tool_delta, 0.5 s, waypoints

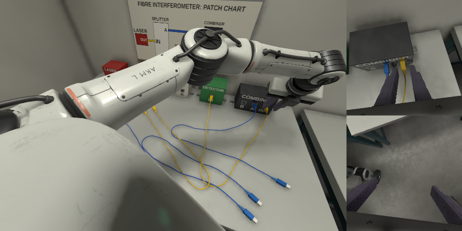R 534 220 -315, 0 100 0, 71 0 -71, 128. L 395 376 427, 18 87 47, 93 0 -36, 27. Base. Head 45 45. Camera 453, 0 71 71, 100 0 0

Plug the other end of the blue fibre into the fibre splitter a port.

R500500500 L421507445467492564500 B500500500
